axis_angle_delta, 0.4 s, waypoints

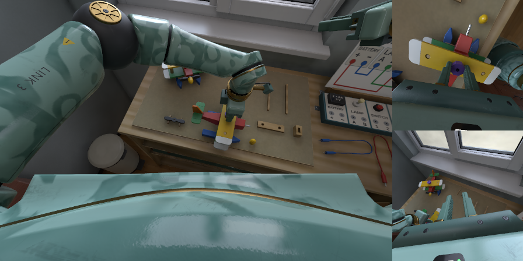R 490 -323 1180, 74 35 -57, 43 -90 -1, 24. L 389 -121 927, 0 0 -100, -99 15 0, 29. Base. Camera 103 0 1419, 41 0 -91, 0 -100 0

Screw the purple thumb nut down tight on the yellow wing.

right position: 0.1 0.0 -0.1; rotation: -0.01 0.99 0.11 0.1
left position: 0.0 0.1 -0.7; rotation: 0.00 0.00 -1.00 17.5; gripper: 1.9
base: 0.0 0.0 0.0
